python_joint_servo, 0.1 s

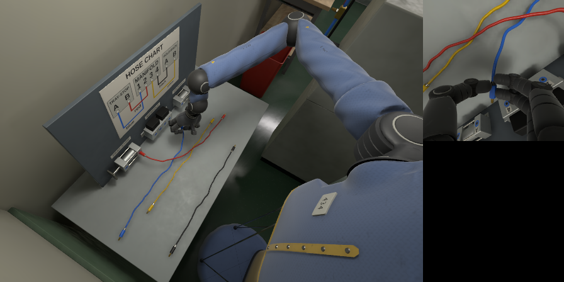R joints 78 53 -100 117 -68 -29 104, 682 -289 89, 26 -1 -97, 67 72 17, 4, tips 0 -15 158, 15 9 160, -15 14 160. Torso joints 878. Base. Camera 383 207 1011, 13 -49 -86, -86 -49 15
arm.servo_j([1.362, 0.928, -1.748, 2.038, -1.192, -0.509, 1.812])
arm.gripper.move(0.004)
arm.move_thumb(0.000, -0.015, 0.158)
arm.move_index(0.015, 0.009, 0.160)
arm.move_middle(-0.015, 0.014, 0.160)
torso.move(0.878)
base.move(0.000, 0.000, 0.000)

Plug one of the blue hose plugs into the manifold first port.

arm.servo_j([1.376, 0.897, -1.763, 2.047, -1.196, -0.508, 1.558])
arm.gripper.move(0.000)
arm.move_thumb(0.000, 0.001, 0.147)
arm.move_index(0.015, -0.006, 0.151)
arm.move_middle(-0.015, -0.001, 0.152)
